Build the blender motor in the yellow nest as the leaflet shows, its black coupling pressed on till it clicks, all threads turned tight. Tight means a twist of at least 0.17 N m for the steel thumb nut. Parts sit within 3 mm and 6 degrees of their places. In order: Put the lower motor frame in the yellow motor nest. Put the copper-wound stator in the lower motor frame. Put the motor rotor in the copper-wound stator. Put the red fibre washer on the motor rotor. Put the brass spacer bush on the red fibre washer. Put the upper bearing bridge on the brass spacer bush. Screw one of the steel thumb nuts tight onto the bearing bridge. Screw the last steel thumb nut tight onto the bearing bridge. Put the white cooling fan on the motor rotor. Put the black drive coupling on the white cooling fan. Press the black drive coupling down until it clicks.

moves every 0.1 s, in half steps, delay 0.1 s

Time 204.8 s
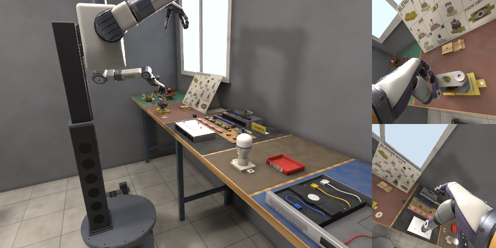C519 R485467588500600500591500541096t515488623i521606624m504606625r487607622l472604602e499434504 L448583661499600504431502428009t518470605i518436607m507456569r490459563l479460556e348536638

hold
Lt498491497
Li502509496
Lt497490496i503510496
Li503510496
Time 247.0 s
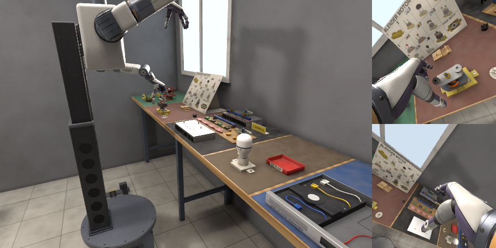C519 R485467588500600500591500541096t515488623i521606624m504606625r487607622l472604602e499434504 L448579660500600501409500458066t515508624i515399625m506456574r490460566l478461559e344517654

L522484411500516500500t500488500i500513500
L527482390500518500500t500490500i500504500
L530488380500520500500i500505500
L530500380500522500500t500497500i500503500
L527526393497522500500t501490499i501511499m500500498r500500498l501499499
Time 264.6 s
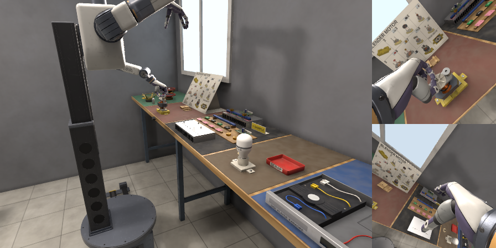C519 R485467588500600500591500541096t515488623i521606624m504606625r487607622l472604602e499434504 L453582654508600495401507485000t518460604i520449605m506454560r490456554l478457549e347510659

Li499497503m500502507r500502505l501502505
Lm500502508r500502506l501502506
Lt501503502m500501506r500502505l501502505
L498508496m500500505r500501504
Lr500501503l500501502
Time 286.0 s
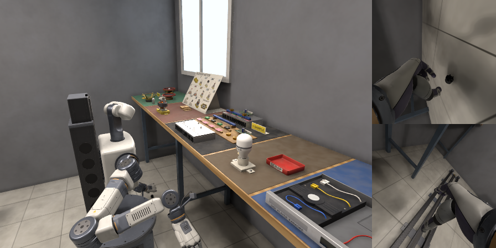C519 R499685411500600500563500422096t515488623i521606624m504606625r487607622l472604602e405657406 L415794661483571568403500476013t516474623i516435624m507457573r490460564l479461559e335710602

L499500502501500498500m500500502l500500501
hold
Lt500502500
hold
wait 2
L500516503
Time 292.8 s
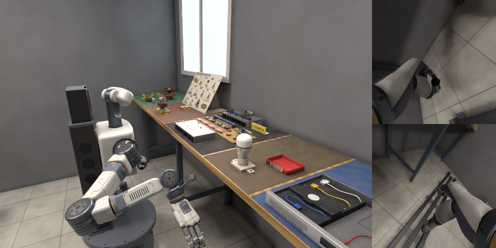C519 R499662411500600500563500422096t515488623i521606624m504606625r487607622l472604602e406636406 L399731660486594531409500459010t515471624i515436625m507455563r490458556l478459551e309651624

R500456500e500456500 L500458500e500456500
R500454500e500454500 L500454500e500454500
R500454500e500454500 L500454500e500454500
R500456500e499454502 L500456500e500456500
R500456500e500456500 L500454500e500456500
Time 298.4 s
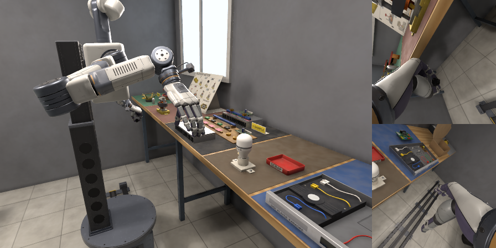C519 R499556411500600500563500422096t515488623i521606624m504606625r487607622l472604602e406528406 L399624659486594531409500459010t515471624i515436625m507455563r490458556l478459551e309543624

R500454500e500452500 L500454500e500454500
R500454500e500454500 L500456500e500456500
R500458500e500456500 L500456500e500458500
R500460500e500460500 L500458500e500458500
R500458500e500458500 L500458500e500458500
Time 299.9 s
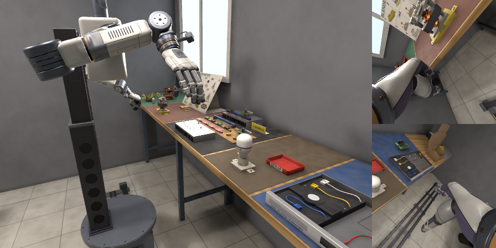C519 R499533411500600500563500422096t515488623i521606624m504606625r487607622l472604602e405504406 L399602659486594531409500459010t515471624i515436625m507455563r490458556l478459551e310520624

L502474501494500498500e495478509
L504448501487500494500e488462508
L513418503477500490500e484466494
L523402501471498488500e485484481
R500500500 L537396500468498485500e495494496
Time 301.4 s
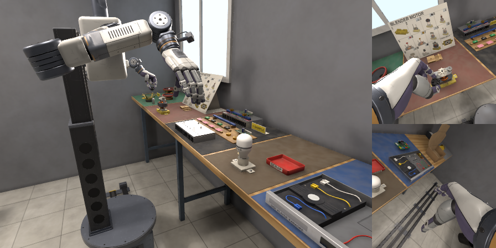C519 R499533411500600500563500422096t515488623i521606624m504606625r487607622l472604602e405504406 L436562654515591461409498459010t515471624i515436625m507455563r490458556l478459551e326528640

L566516497462498483500
L554526496466500484500
L544532496471500488500
L528538498482500493500
L514538499493498496500
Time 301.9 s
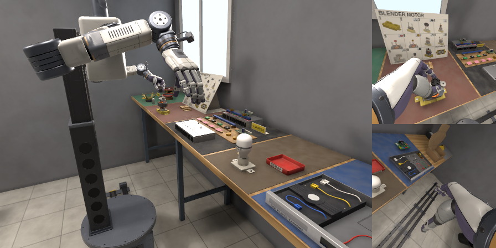C519 R499533411500600500563500422096t515488623i521606624m504606625r487607622l472604602e405504406 L451567652525574437409497459010t515471624i515436625m507455563r490458556l478459551e338535645

L504526498
hold
hold
hold
hold
L500502500503500500500
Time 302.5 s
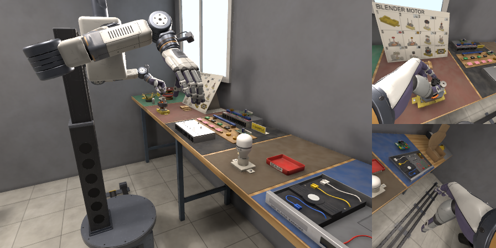C519 R499533411500600500563500422096t515488623i521606624m504606625r487607622l472604602e405504406 L452571652527572436409497459010t515471624i515436625m507455563r490458556l478459551e340538644

L498506499505500497500
L498508499507500495500
hold
L500504500
L500508500
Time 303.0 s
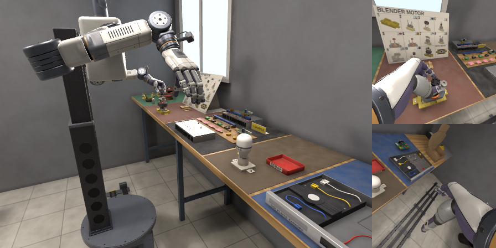C519 R499533411500600500563500422096t515488623i521606624m504606625r487607622l472604602e405504406 L452572652528574439409501458010t515471624i515436625m507455563r490458556l478459551e339539642

L500512500
L500512500
L500514500
L500514500
L500498500
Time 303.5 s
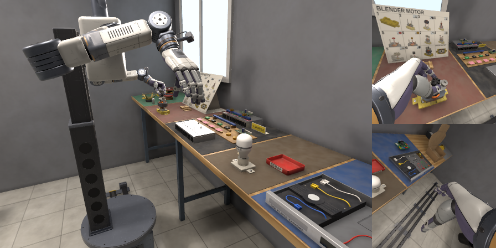C519 R499533411500600501563500422096t515488623i521606624m504606625r487607622l472604602e405504406 L452574652529574439409501458010t516471624i515436625m507455563r490458556l478459551e340540642

Lt499479493r500499500
hold
hold
hold
hold
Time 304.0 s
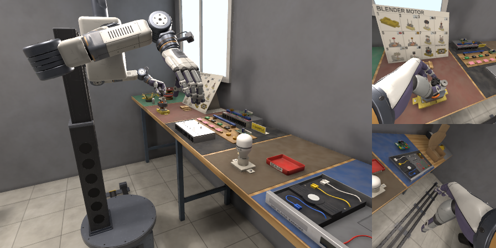C519 R499533411500600500563500422096t515488623i521606624m504606625r487607622l472604602e405504406 L452573652528574439409501458010t515471624i515436625m507455563r490457556l478459551e340540642

hold
L499504502
hold
L499506502
hold
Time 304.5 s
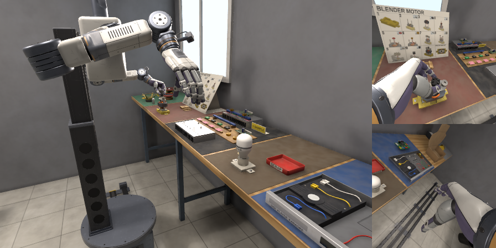C519 R499533411500600500563500422096t515488623i521606624m504606625r487607622l472604602e405504406 L452573652528574439409501458010t515471624i515436625m507455563r490457556l478459551e340540642

L500506500
hold
hold
hold
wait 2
L500508500
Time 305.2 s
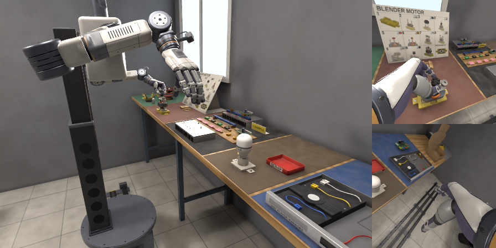C519 R499533411500600500563500422096t515488623i521606624m504606625r487607622l472604602e405504406 L452573652529574439409501458010t515471624i515436625m507455563r490457556l478459551e340540642

L500510500
hold
L499510502
L499510502
hold
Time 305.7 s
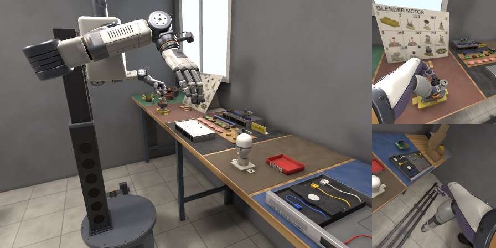C519 R499533411500600501563500422096t515488623i521606624m504606625r487607622l472604602e405504406 L452574652529574439409501458010t516471624i515436625m507455563r490457556l478459551e340540642

L500510500
hold
hold
hold
L499508502
hold
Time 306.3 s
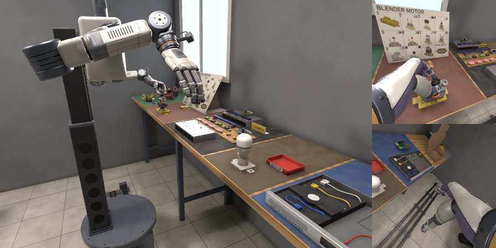C519 R499533411500600501563500422096t515488623i521606624m504606625r487607622l472604602e405504406 L452574652529574439409501458010t516471624i515436625m507455563r490457556l478459551e340540642

L499510502
L499512502
Lt498480493
L499512502
L500512500
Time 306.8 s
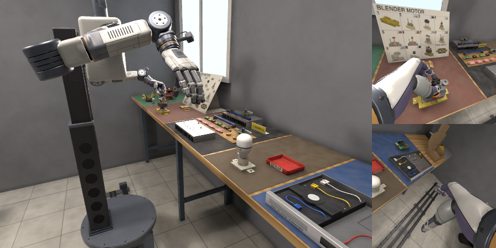C519 R499533411500600501563500422096t515488623i521606624m504606625r487607622l472604602e405504406 L452574653529574439409501458010t516471624i515436625m507455563r490457556l478459551e340540641

hold
hold
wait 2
L500508500
L500504500
L500502500
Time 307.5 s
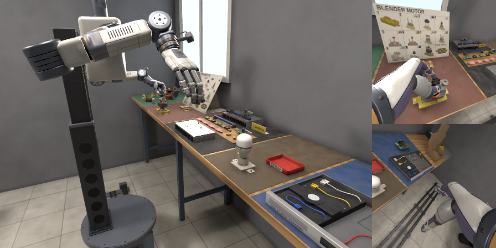C519 R499533411500600501563500422096t515488623i521606624m504606625r487607622l472604602e405504406 L452575653529574439409501458010t516471624i515436625m507455563r490457556l478459551e340540641

L499500502
hold
Lt498480493i504521492
L500502500
hold
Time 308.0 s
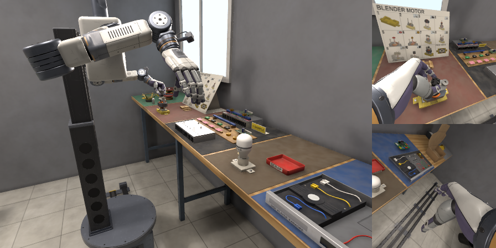C519 R499533411500600500563500422096t515488623i521606624m504606625r487607622l472604602e405504406 L452574653528574439409501458010t515471624i515436625m507455563r490457556l478459551e340540642

hold
Lt501489497i501511497
L500500500t501500500i499500500
Lt501502500i500498500
L500496500t500504500i500496500
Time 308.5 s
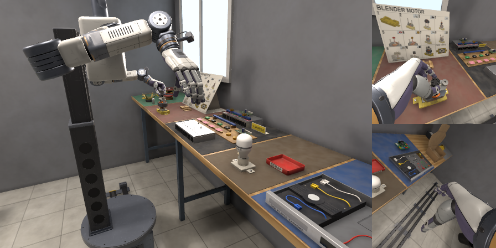C519 R499533411500600500563500422096t515488623i521606624m504606625r487607622l472604602e405504406 L452574653528574439409501458012t513473624i516435625m507455563r490457556l478459551e340540642

L500478500i500496500
L500458500
L500464500t501502500m500501505r500500503l500500503
L500482500i499499500m500502507r500501504l500501503
Lt501501501i499498500m500502507r500502507l501502506
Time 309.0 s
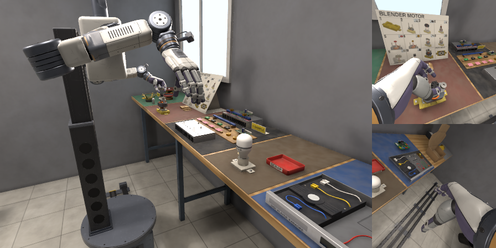C519 R499533411500600500563500422096t515488623i521606624m504606625r487607622l472604602e405504406 L451568653528574439409501458018t514476624i516431625m507456566r490457558l478459552e339538643

Lt501501501m499500506l500501503
Lr500499503l500500503
Lt505498500i500496501m500499503
Lt529484497i500480500m500499515r500501506l500500502
Lt548464485i503453490m498471547r498494534l500501515
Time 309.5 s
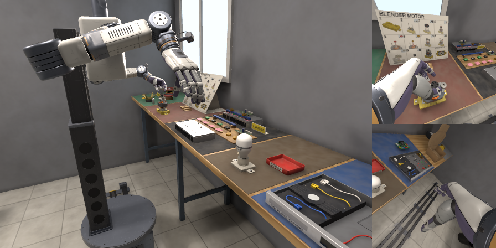C519 R499533411500600500563500422096t515488623i521606624m504606625r487607622l472604602e405504406 L451568653528574439409501458020t518476625i515425626m506457574r490458564l478460558e339538643

Lt546447468i509441477m497419545r494455555l494480541
Lt518440457i509456476m499399513r491409535l483438539
Lt494453464i508479485m501426485r493411501l481423513
Lt486473479i504492492r499448482l486444489
Lt492492495i501500500m500494495l497483491
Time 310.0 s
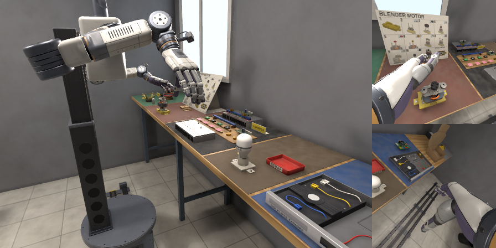C519 R499533411500600500563500422096t515488623i521606624m504606625r487607622l472604602e405504406 L451568653528574439409501458030t564403578i525361602m504355610r481369610l461393599e339538643

Lt498506506i494521517m499522513r502505504l499496497
Lt494521513i491556528m499569514r503543516l502519510
Lt483535512i492579521m501595480r505586497l511558506
Lt471543501i498568505m503573453r506583460l517571480
Lt473535494i501538497m502531456r505548451l514551458
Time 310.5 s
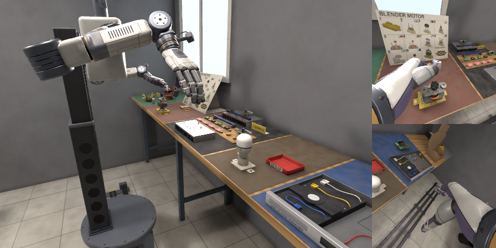C519 R499533411500600500563500422096t515488623i521606624m504606625r487607622l472604602e405504406 L451568653528574439409501458000t546425589i516427629m505442608r486433613l467428604e339538643

Lt481523493i501511497m501506480r502512469l510518466
Lt490511498i500501500m500501494
Lt494503495r500500494l501500495
L500500500506500502500t498502497i500502499l500499496
L501500498519500509500t499501498i500501500
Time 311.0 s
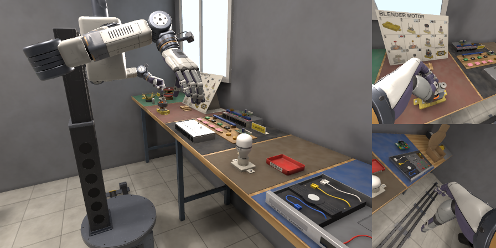C519 R499533411500600500563500422096t515488623i521606624m504606625r487607622l472604602e405504406 L451568653528574439409501458000t522455582i517451625m506456575r490460568l478462562e339538643

L503502497528500514500
L501502496534500516500i500501500
L501502496534500516500i500501500
L501502496534502516500
L501502496532502515500
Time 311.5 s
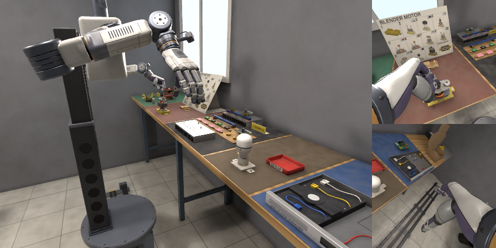C519 R499533411500600500563500422096t515488623i521606624m504606625r487607622l472604602e405504406 L451569652519589459409500459000t521456580i517453624m506456575r490460566l478461560e338532648

L501502496532500515500i500499500
L501502496534500516500
L503502497534500516500
L503502497534500516500
L501502496532500515500
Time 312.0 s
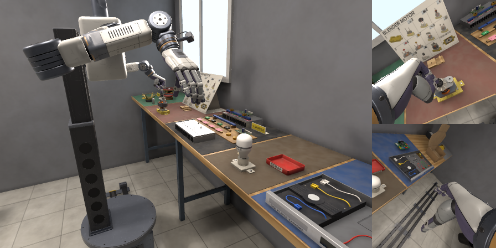C519 R499533411500600500563500422096t515488623i521606624m504606625r487607622l472604602e405504406 L451570653507599485409500459000t521456580i518454624m506456575r490460566l478461560e342529652

L501504496526500512500
L500506497
L501508498
L500510500
L500512500
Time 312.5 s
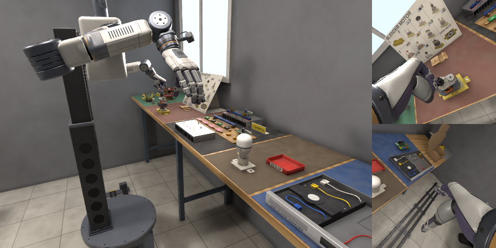C519 R499533411500600500563500422096t515488623i521606624m504606625r487607622l472604602e405504406 L451571653500600500409500459000t521456580i518455624m506456575r490460566l478461560e347531654

L500514500i499498501
L500518500i499495502
L500520500i499497501
L497524500i499495502
L497528500i499494502
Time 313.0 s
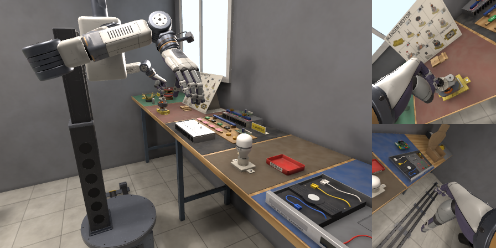C519 R499533411500600501563500422096t515488623i521606624m504606625r487607622l472604602e405504406 L452571653501600500409501459000t521456580i518457623m506456575r490460566l478461560e347531654

L497530500
L496532502499500504500i498492503
L496530502
Li498488505
hold
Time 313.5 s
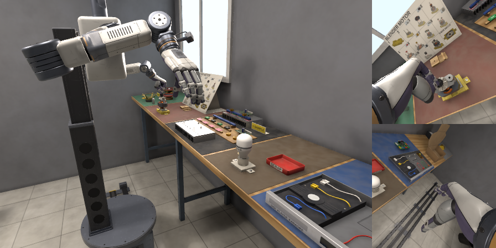C519 R499533410500600501563500422096t515488623i521606624m504606625r487607622l472604602e405504406 L452573652501600501409501459000t521456580i519462621m506456575r490460566l478461560e347532653

Li497484506
Li497482506
Li496481506
L496530502
L496532505i496479507
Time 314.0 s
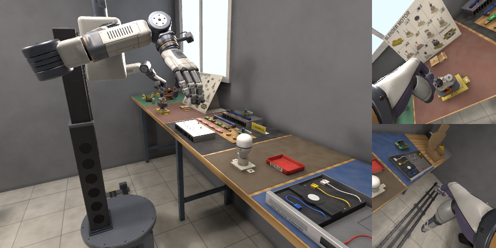C519 R499533410500600501563500422096t515488623i521606624m504606625r487607622l472604602e405504406 L452573652501600500409501459000t521456580i519461620m506456575r490460566l478461560e347532653

L496534505i496478507
L496536505i496477507
Li496475508
Li495475508
hold
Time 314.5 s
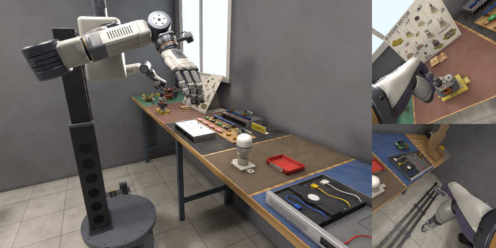C519 R499533410501600501563500422096t515488623i521606624m504606625r487607622l472604602e405504406 L452573652501600501409501459000t521456580i519461620m506456575r490460566l478461560e347532653

hold
hold
L496536505
L496538505
L496540505i495473507
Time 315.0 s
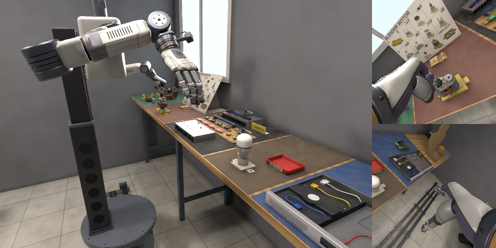C519 R499533410501600501563500422096t515488623i521606624m504606625r487607622l472604602e405504406 L452573652501600500409501459000t521456580i519462621m506456575r490460566l478461560e347532653

L496542505
L496544505
L496546505i495470508
Li495469508
Li495468508
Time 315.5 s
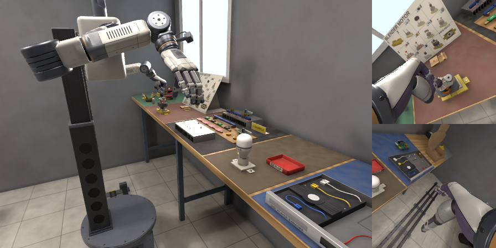C519 R499533410501600501563500422096t515488623i521606624m504606625r487607622l472604602e405504406 L452573652501600501409501459000t521457580i519463620m506456575r490460566l478461560e347533653

Li494467508
Li494466508
Li494465508
L495546506i494464508
L495548506i494464508
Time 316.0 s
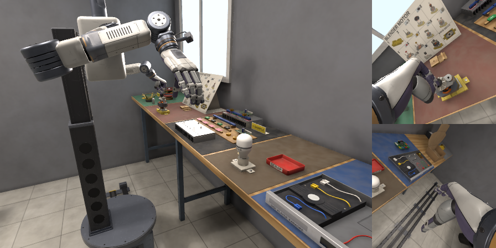C519 R499533410501600501563500422096t515488623i521606624m504606625r487607622l472604602e405504406 L452573652501600501409501459000t521457580i519462621m506456575r490460566l478461560e347533653

L495550506i494463508
L495554506i494464508
Li494463508
Li494461508
Li494460508
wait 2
L495552506
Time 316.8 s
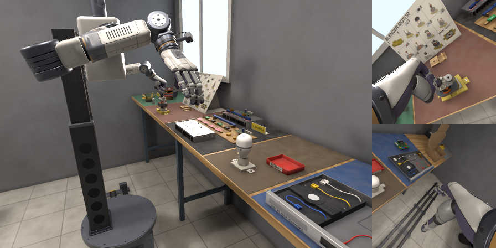C519 R498533410501600501563500422096t515488623i521606624m504606625r487607622l472604602e405504406 L452573652502600501409502459000t521456580i519461621m506456575r490460566l478461560e347533653

L495548506
L495542506
L495538506
L496536505i494462507
L496532505
L498528506
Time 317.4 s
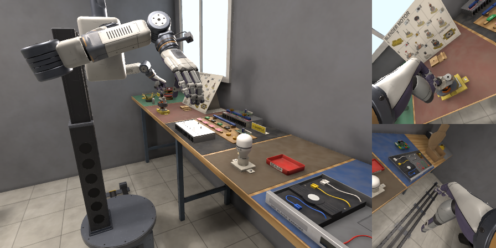C519 R499533410501600501563500422096t515488623i521606624m504606625r487607622l472604602e405504406 L452573651501600501409501459000t521456580i518459622m506456575r490460566l478461560e347532653

L498524506
L500520506
L500518506
L500516506i495469504
L499516504i496470502
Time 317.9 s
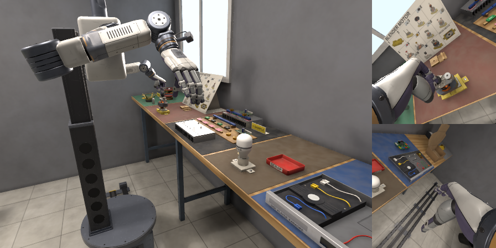C519 R499533410501600501563500422096t515488623i521606624m504606625r487607622l472604602e405504406 L451571651501600500409501459000t521456580i517448626m506456575r490460566l478461560e347532653

hold
Li498485500
Li498490500
Li499493500
Li499496500
